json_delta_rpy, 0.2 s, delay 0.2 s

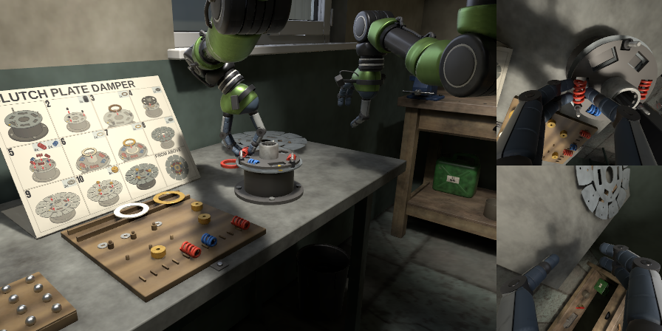R 408 -435 148, 52 -33 -79, 66 -43 61, 60, tips 0 -39 145, 12 38 146, -12 38 146. L 513 -115 93, -9 -3 -100, -88 -46 9, 15, tips 0 16 145, 12 -16 146, -12 -16 147. Base. Camera -86 529 347, 64 -70 -32, -74 -67 -1

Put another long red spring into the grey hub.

{"left": {"position": {"x": 0.8, "y": 0.8, "z": 0.4}, "grip": 0.14, "thumb": {"thumb_x": 0.0, "thumb_y": 5.1, "thumb_z": 1.0}, "index": {"index_x": 0.0, "index_y": -5.0, "index_z": 1.0}, "middle": {"middle_x": 0.0, "middle_y": -5.0, "middle_z": 1.0}}}
